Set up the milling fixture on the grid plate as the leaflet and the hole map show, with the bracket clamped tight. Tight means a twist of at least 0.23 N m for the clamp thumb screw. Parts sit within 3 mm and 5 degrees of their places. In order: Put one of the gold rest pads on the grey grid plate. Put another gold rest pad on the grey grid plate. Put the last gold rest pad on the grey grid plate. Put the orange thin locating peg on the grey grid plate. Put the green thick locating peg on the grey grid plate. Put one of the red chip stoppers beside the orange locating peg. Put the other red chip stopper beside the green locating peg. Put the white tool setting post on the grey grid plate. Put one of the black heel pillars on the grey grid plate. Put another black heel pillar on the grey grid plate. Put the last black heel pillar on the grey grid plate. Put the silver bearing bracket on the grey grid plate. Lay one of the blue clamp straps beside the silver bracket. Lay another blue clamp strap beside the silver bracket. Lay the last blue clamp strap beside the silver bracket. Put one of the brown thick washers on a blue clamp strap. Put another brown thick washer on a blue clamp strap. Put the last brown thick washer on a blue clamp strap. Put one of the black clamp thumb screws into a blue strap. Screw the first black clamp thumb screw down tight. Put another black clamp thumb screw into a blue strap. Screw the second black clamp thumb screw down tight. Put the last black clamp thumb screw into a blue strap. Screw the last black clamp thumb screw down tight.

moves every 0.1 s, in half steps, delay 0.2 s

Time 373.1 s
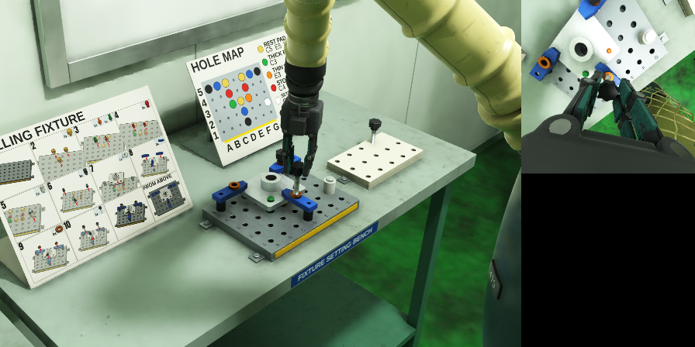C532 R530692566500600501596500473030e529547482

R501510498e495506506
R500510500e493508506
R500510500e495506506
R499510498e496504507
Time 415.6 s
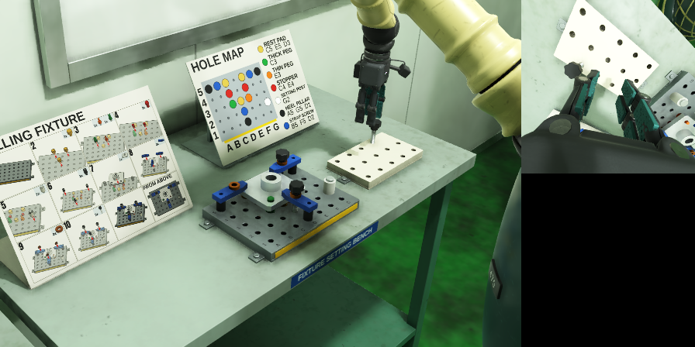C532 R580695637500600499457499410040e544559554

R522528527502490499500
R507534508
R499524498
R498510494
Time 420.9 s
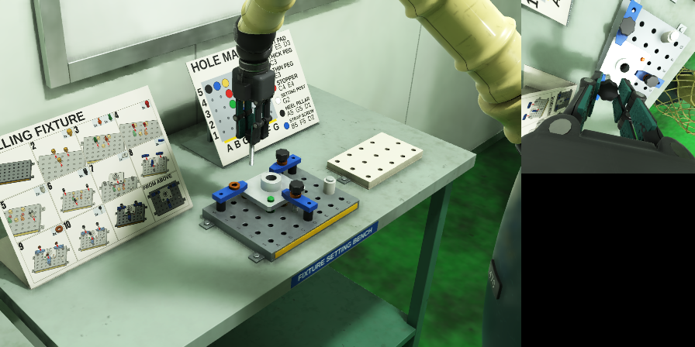C532 R500681578501600500583499444029e533543494

R490534493498494501500
R501526502
R502512499
R501502498
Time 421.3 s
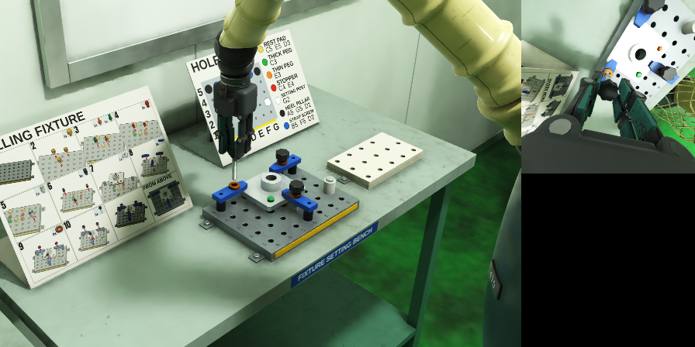C532 R495686573501600500587499450029e531545494

hold
R500500500
hold
hold
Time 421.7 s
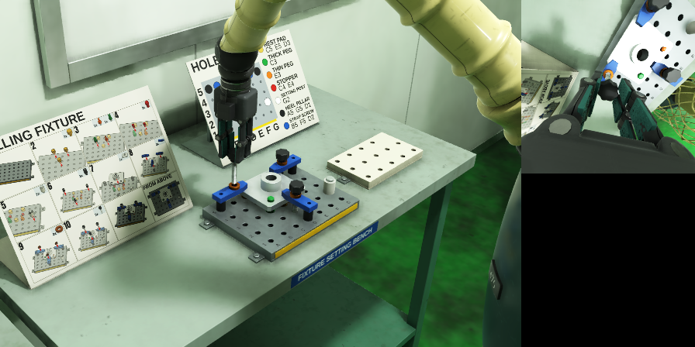C532 R495688573500600500587500450029e531546496

hold
hold
R502500499
R502502499
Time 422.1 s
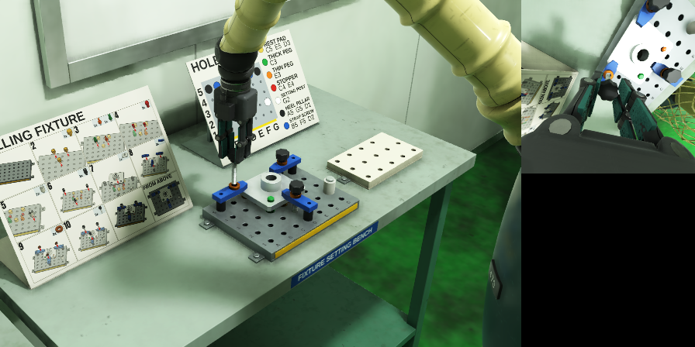C532 R495688573500600500587500450029e531546496

R500506500
R500508500
R500510500
R500510500
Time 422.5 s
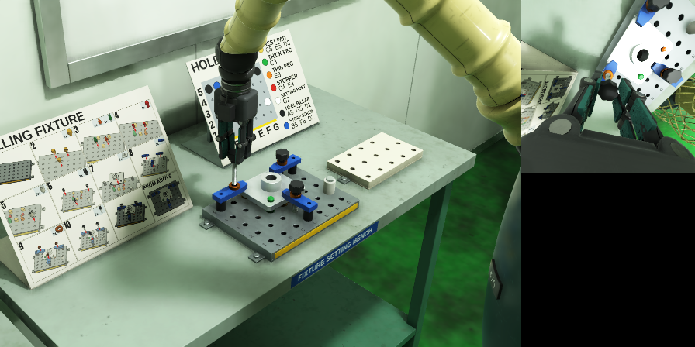C532 R495689573500600500587500450029e530547496

R500508500
R500508500
R499510498
R501510498
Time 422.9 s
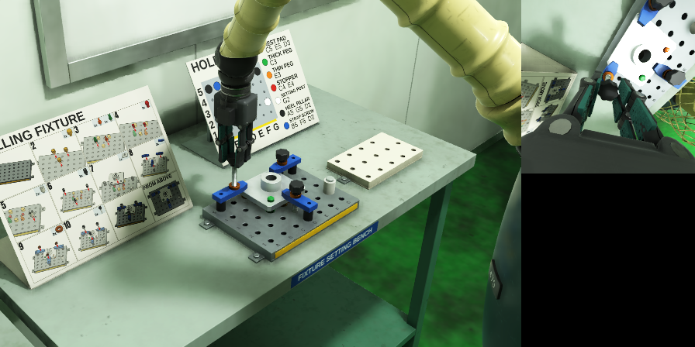C532 R495692574500600500587500450029e530548498

R502508499
R500508500
R499510498
R499510498
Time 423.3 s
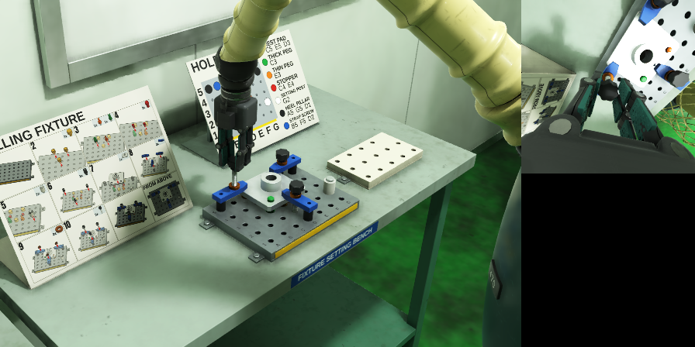C532 R495694573500600500587500450029e529548498

R500510500
R500508500
R502510499
R502510499
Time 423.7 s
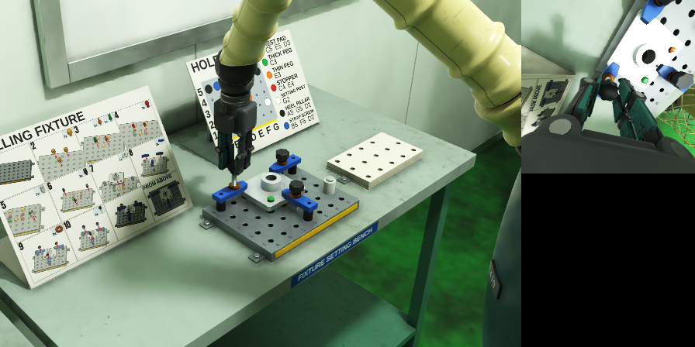C532 R495696574500600500587500450029e528550500

R499510498
R499508498
R500508500
R500510500
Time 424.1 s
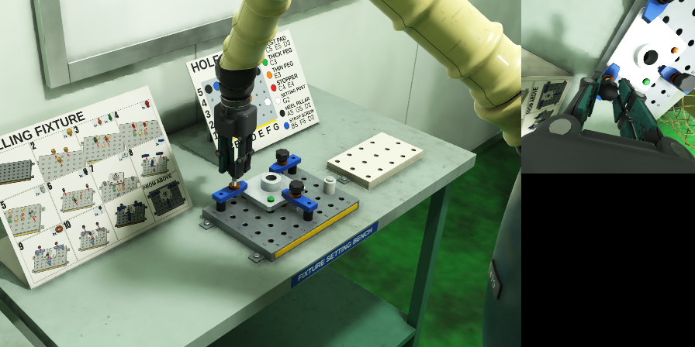C532 R495699573500600500587500450029e528551501

R500510500
R500510500
R500508500
R499508498
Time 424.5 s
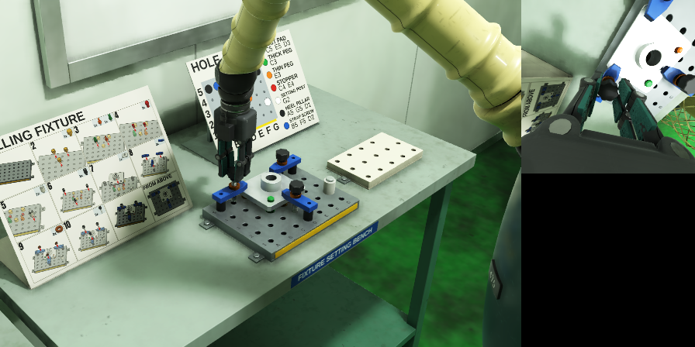C532 R495701574500600500587500450029e527552502

R501510498
R501510498
hold
R500500500
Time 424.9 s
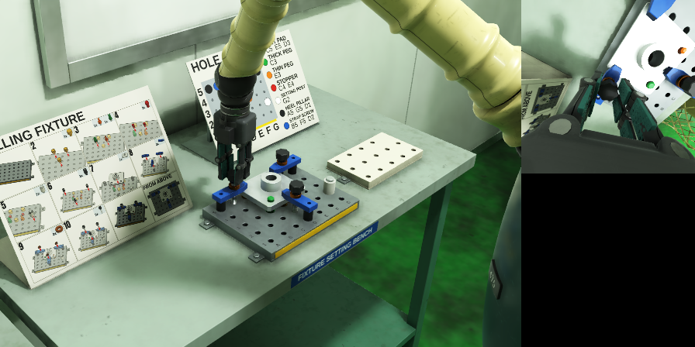C532 R495703574500600500587500450029e526553503

hold
hold
hold
hold
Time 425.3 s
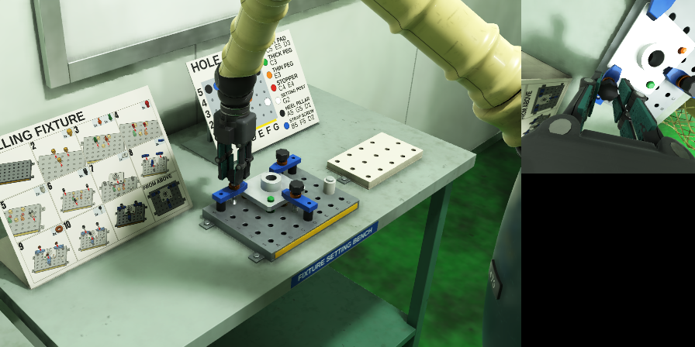C532 R495703574500600500587500450029e526553503

hold
R502500499500540500500
R502500499500580500500
R502500499500596500500
R502500499500598500500
R502500499500596500500e467546443
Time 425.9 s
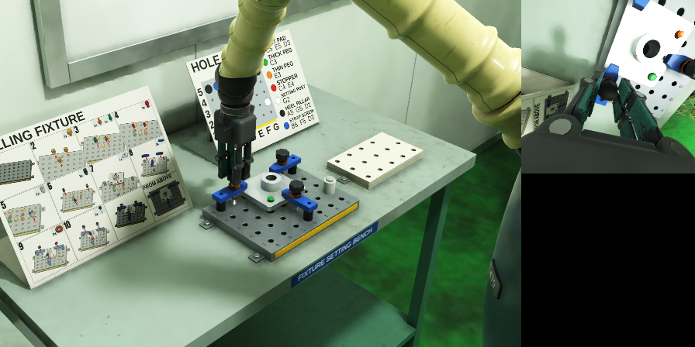C532 R495703574500600500562500422029e522557495

R502500499500596500500
R502500499502596499500
R502500499500598500500
R502500499500598500500e476546461
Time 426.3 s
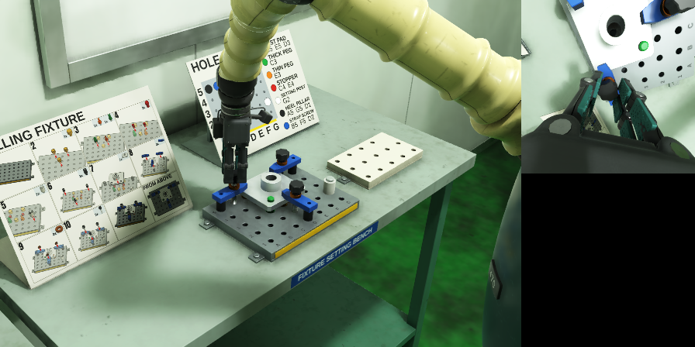C532 R495703574500600500505500400029e517564487

R502500499499590498514
R500500500499550498508
R500500500500502500500
R502500499500452500500
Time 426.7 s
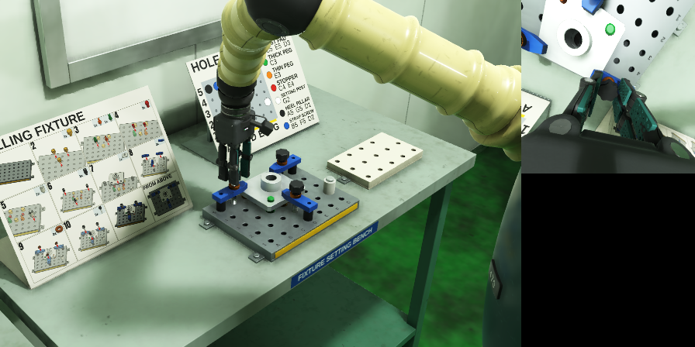C532 R495703573500600500439500421034e513572479

R502500499502416499500e514472527
R500498500502400499500
R500500500500398500500
R500498500500398500500e525458545
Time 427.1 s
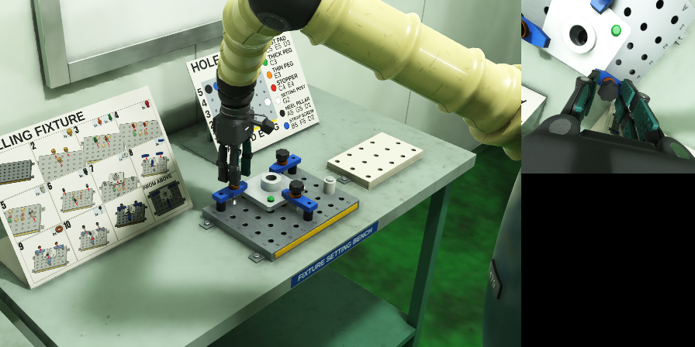C532 R495703574500600500471501404037e515568484

R502498499499398498500
R501498498499398498500
R499498498500398500500
R500500500500398500500
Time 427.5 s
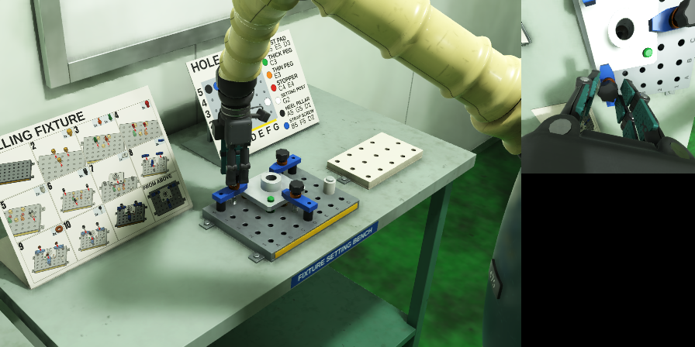C532 R495703574501600500536500407037e519561491

R501498502500398500500e533466557
R500498500500398500500
R501500498500400500500
R501498498500400500500
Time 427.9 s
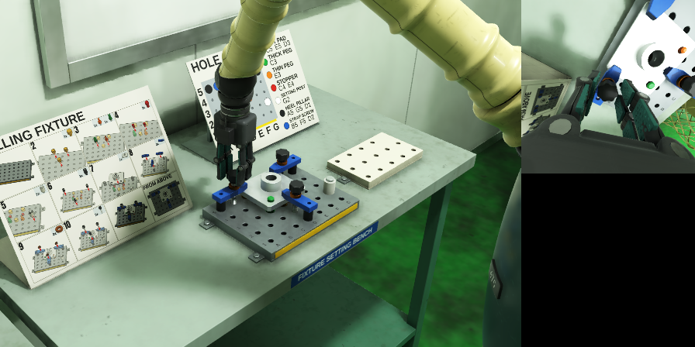C532 R495703574501600500594500467037e529551507

R500498500500398500500
R500498500500398500500
R499500498500398500500
R501500498500400500500
